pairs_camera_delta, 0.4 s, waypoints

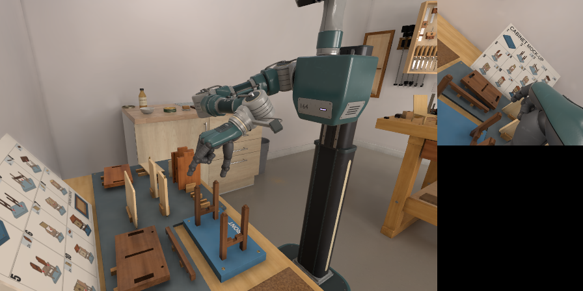R -28 69 584, -30 92 24, -82 -12 -57, 58, tips 15 -3 124, 15 97 125, 6 44 75, -10 40 66, -21 39 60. Base. Camera 418, 2 -95 -32

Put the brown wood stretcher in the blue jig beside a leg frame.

position x=+0 y=+0 z=+0 rotation rx=+0.1 ry=+0.0 rz=+0.1 grip=+38 thumb thumb_x=+0 thumb_y=-8 thumb_z=-1 index index_x=+8 index_y=+9 index_z=-1 middle middle_x=+0 middle_y=+57 middle_z=+50 ring ring_x=+0 ring_y=+0 ring_z=+0 little little_x=+0 little_y=+0 little_z=+0 | base forward=+0 left=-1 turn_left=+0.0
